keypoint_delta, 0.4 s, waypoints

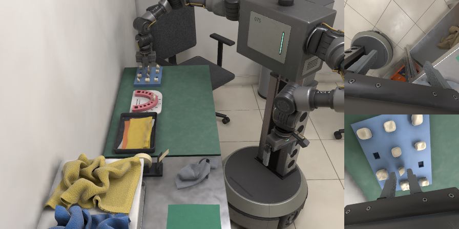R -194 1031 1695, 0 100 0, 100 0 -4, 26. L 361 947 894, 0 100 1, -89 0 -45, 108. Base. Camera 1096, -3 63 78, 100 5 0

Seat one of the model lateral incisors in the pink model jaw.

R499523500500501500500501500 B500500500
